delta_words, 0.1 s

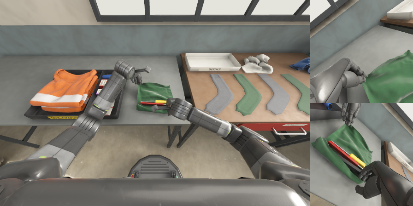R 84 537 316, 0 100 0, 0 0 100, 20, tips 15 29 125, 21 64 126, 4 65 125, -12 65 121, -28 66 109. L -101 488 509, 11 99 3, 0 3 -100, 0, tips 17 -46 125, 22 -56 127, 4 -44 124, -13 -47 121, -28 -49 109. Base. Head 0 52. Camera 562, 0 82 58, 100 0 0

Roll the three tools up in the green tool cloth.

R down 1 tipaway 0t500500500i500500500m500500500r500500501l500500500 L right 0 open 1t506454470i496532484m502509494r500500500l500500500
